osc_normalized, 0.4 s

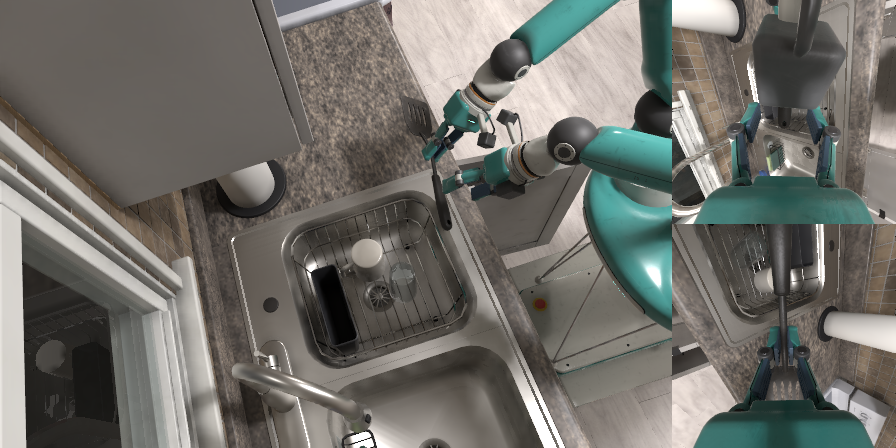R 547 -250 191, 65 12 -75, 76 -15 63, 8. L 536 -126 240, 56 -29 -78, -77 16 -62, 60. Camera 788 309 1138, -1 -45 -89, -95 28 -13

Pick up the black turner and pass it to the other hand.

[0.002, 0.002, 0.004, 0.000, 0.000, 0.000, 1.00, 0.038, -0.019, -0.063, 0.000, 0.000, 0.000, -0.25]
